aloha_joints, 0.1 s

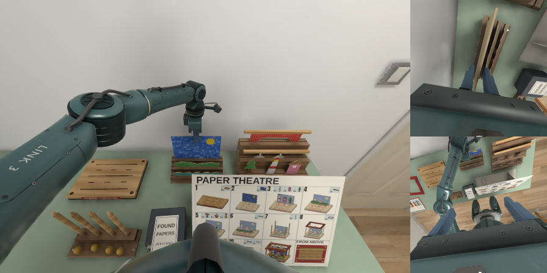R joints 149 -6 -123 40 -25 115 -137, 417 -5 662, 0 0 -100, 0 -100 0, 110. L joints 89 -2 -109 37 104 -78 -52, 604 37 190, 0 0 -100, -100 0 0, 20. Torso joints 474. Base. Head 0 41. Camera 113 0 630, 75 0 -66, 0 -100 0
[1.550, -0.030, -1.897, 0.652, 1.815, -1.360, -0.915, 0.18, 2.600, -0.110, -2.148, 0.693, -0.434, 2.008, -2.391, 1.00, 0.474, 0.000, 0.000, 0.000, 0.001, 0.722]

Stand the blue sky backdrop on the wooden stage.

[1.544, -0.014, -1.898, 0.685, 1.806, -1.339, -0.897, 0.09, 2.600, -0.109, -2.148, 0.695, -0.434, 2.008, -2.391, 1.00, 0.474, 0.000, 0.000, 0.000, 0.002, 0.721]
